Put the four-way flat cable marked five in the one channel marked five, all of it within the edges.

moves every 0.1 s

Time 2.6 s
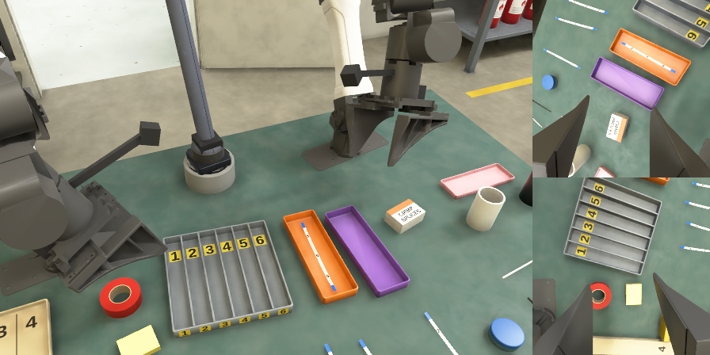C542 R463614348544590502567469433075 L544614384495589454434532568075

hold
L501499497499503497500
L501499493498507494494
L501499489497513488500
L500500485497520483493
L499502480497528478500
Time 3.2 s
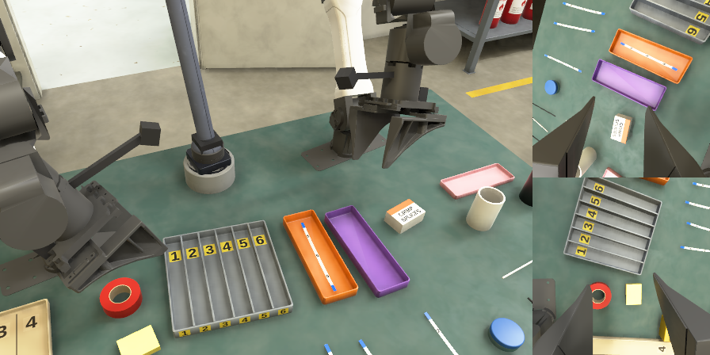C542 R463614348544590502567469433075 L544614383496589454440534572062

L498505477498534474491
L495508472499539471500
L493510468499543469490
L491513464499544468500
L490516462499545468489
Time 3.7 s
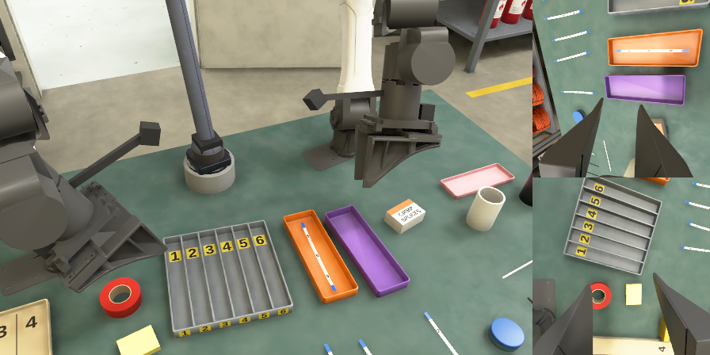C542 R463614348544590502567469433075 L539618373501590456490544589043

L489518461499545468500
L489519461499546468491
L489520463499546468500
L490521466499546468490
L492523469499546468500
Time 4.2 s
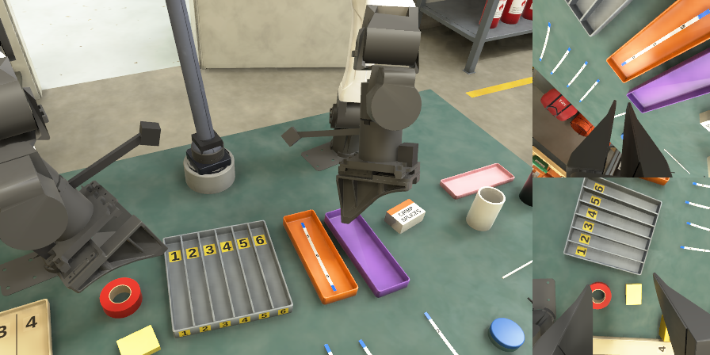C542 R463614348544590502567469433075 L532626361508589456550535579013

L494523473499545468500
L496523477499543470500
L497523482500540472500
L498522486500534477500
L498522489500528481500
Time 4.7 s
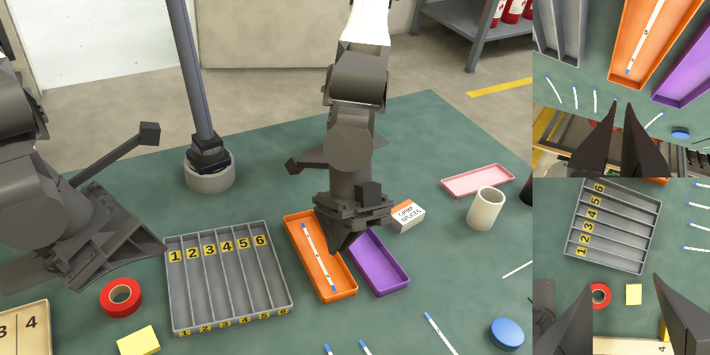C542 R463614348544590502567469433075 L528636355513587452589511544013

L498520492500520486500
L499518494
L500515495499507495500
L501512496
L500509497499501499500
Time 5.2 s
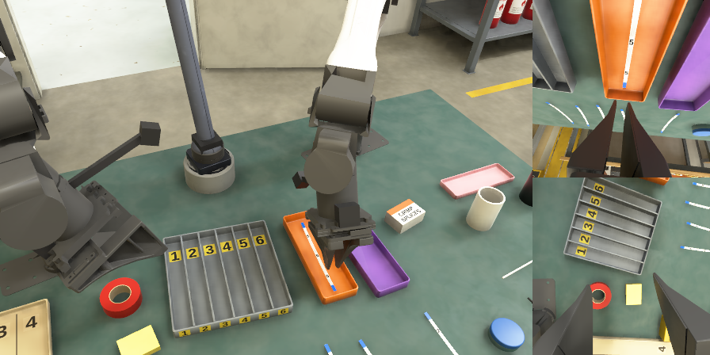C542 R463614348544590502567469433075 L528643355514586452596500529013

L500507498
L500505498
L500503498499500499500
hold
hold
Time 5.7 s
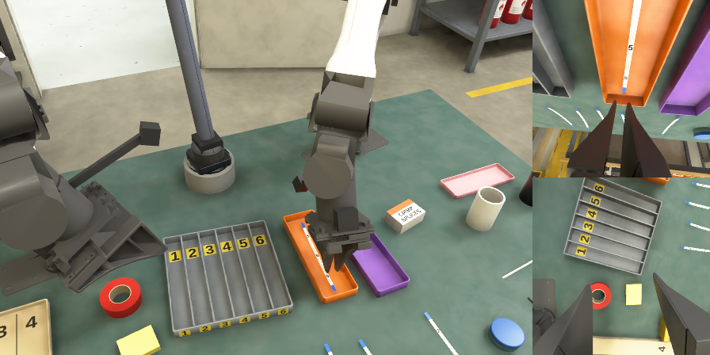C542 R463614348544590502567469433075 L528645355514586452596500528013

L501501498
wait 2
L501503497499497500500
L501506496498492501500
L501510495498488501500
L501513495498487501500
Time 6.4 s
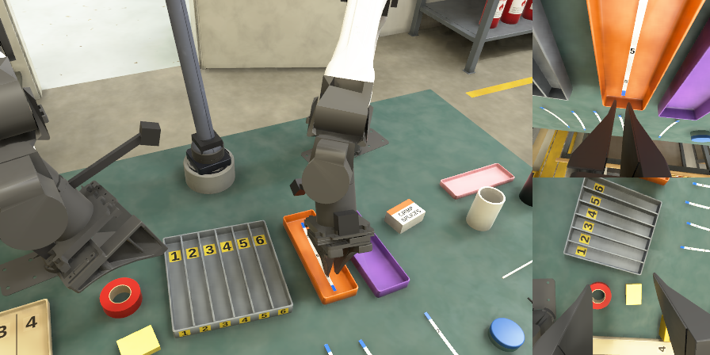C542 R463614348544590502567469433075 L528647355516586452594500533013

L501513495498489501500
L501512496
L501511497499496500500
L501509498
L501508498
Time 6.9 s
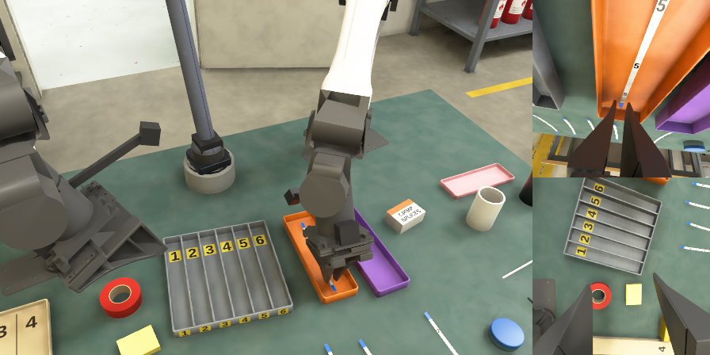C542 R463614348544590502567469433075 L528651355519587454592501539013

L501506498
L500504498
hold
hold
L500502499500499500493
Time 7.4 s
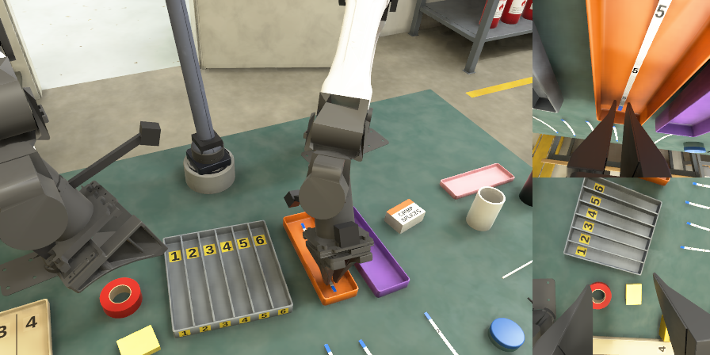C542 R463614348544590502567469433075 L528652354519586453592501539011

hold
hold
hold
L502496506503499499497
L504488511506499498500
L505477516508499498500
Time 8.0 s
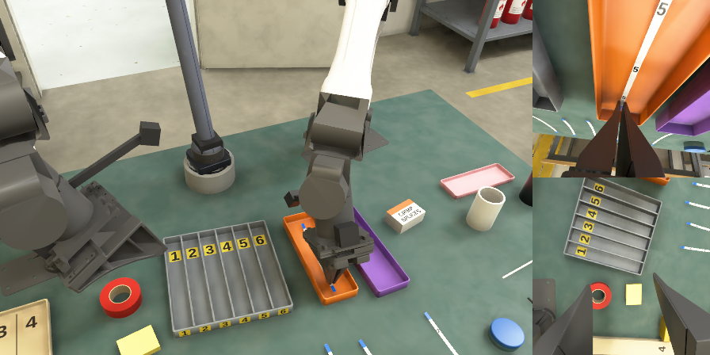C542 R463614348544590502567469433075 L528651354519587454592500539004

L505465519508498498507
L502453519
L496445516507497498500
L483446507505497498500
L470453499503498498500
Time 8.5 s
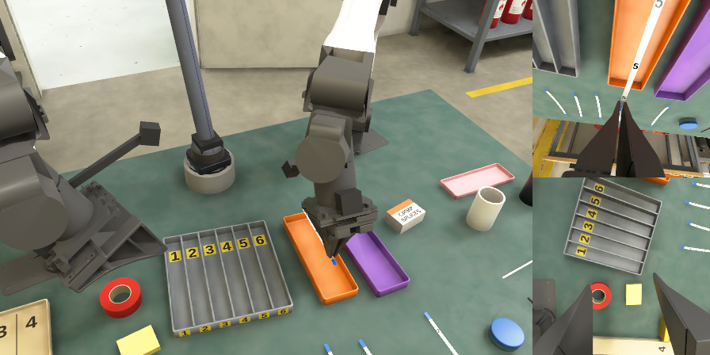C542 R463614348544590502567469433075 L527635355520587455592500540005

L459470494502499498500
L454486491501499498500
L454499490501500498500
L458508490501500499500
L465511490500500499500
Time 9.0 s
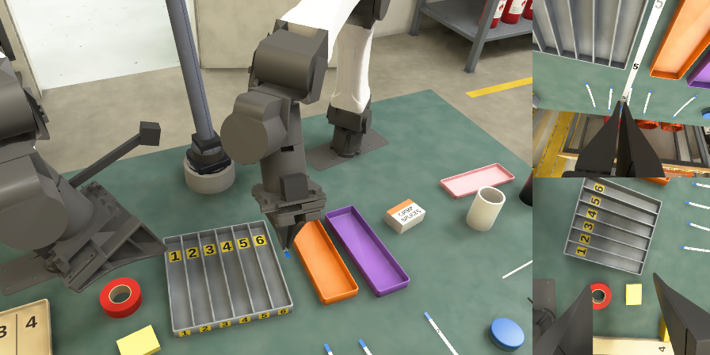C542 R463614348544590502567469433075 L508625350518587454593500536005

L472512491499500500500
L480510491498499500500
L486508491497499500500
hold
L495502493497499501500
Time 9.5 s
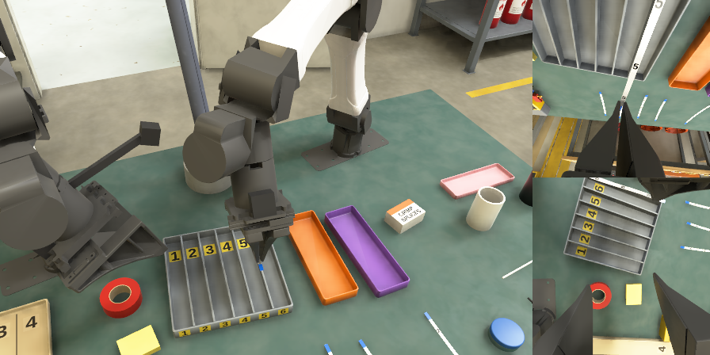C542 R463614348544590502567469433075 L499629348518587453594500535005

hold
hold
hold
hold
L501501493497499500500
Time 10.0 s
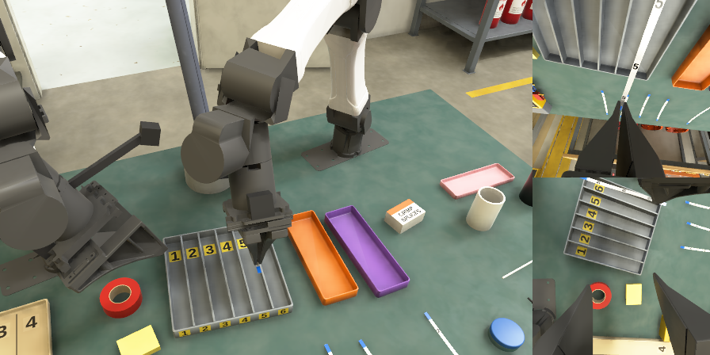C542 R463614348544590502567469433075 L499629347517586452594501535005

L502503489496499500500
L501510488495499500500
L499518488495500500500
L499527490
L499532492
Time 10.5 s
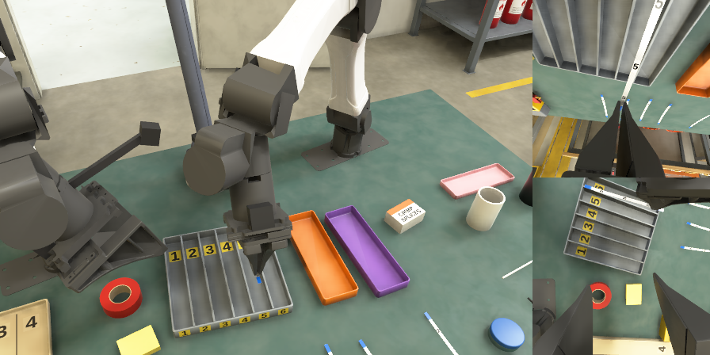C542 R463614348544590502567469433075 L499634346517585451593502536005

L499533494
L500531495497500500500
L500527494
L500523494498500500500
L501519494
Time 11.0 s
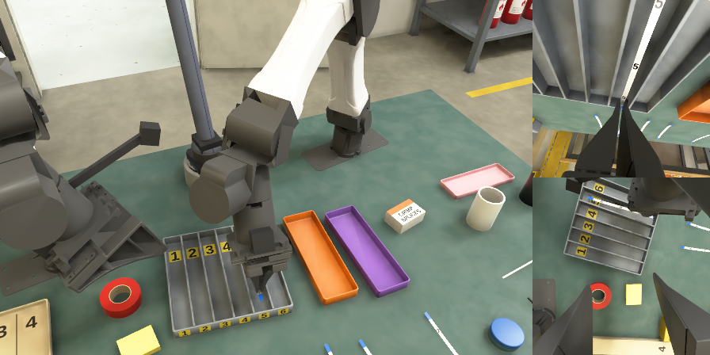C542 R463614348544590502567469433075 L500646346518585451593501536005

L501516496
L501513498499500499500
L501510499500501499500
hold
hold
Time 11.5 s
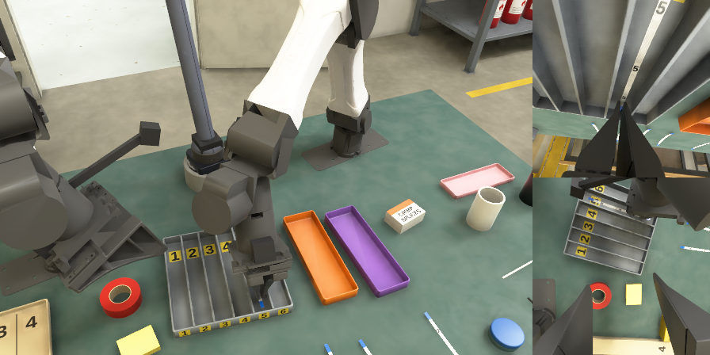C542 R463614348544590502567469433075 L500650346518586451593501536005

hold
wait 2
L500502499499500500510
L500502499499500500505
hold
hold
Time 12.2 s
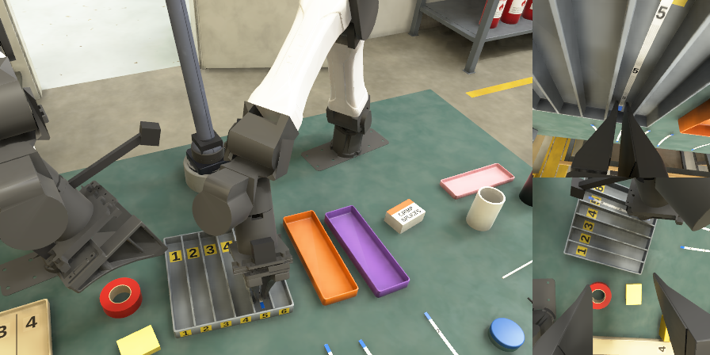C542 R463614348544590502567469433075 L500651346518585451593501536009

L501499498500500500500
L501498500501500500500
L503494504503500499500
L505489510505500498500
L508480515507500497500
L509467519507500496500
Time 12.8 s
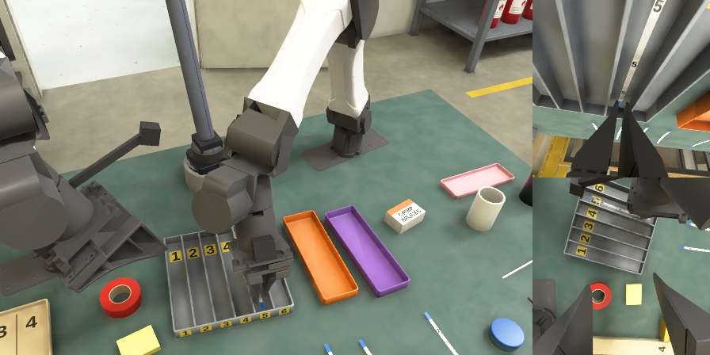C542 R463614348544590502567469433075 L501649346518586452593500536009

L510454522506499497506
L512443527504499497500
L515443532503498498522
L516451538
L516464536502499498509
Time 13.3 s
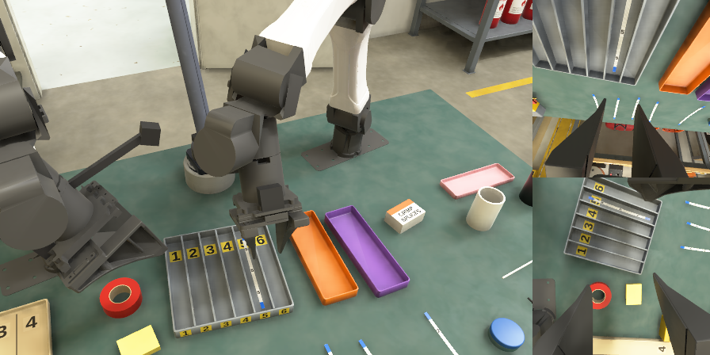C542 R463614348544590502567469433075 L503629353518586453593500536037

L514476530501499499500
L510486521
hold
hold
hold
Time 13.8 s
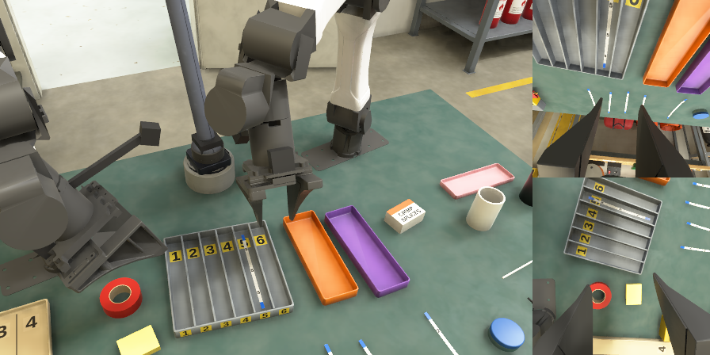C542 R463614348544590502567469433075 L506622360519586453593499536045

hold
hold
hold
hold
hold
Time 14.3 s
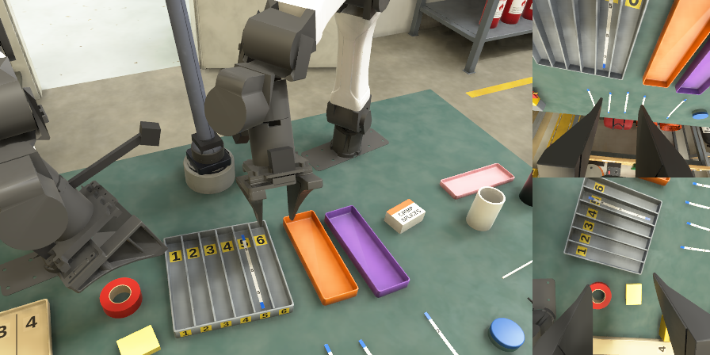C542 R463614348544590502567469433075 L506622360519586453593499536045

L502499502
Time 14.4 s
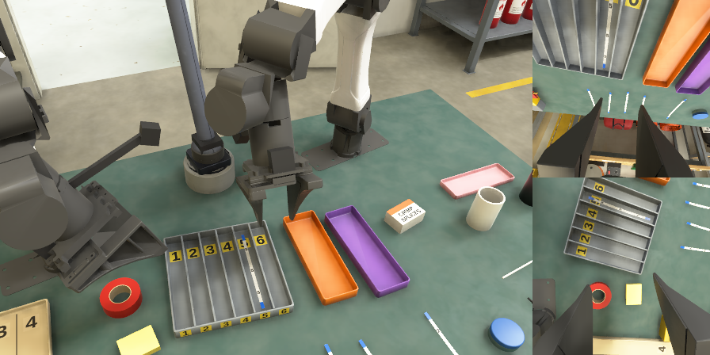C542 R463614348544590502567469433075 L506622360519586453593499536045

done
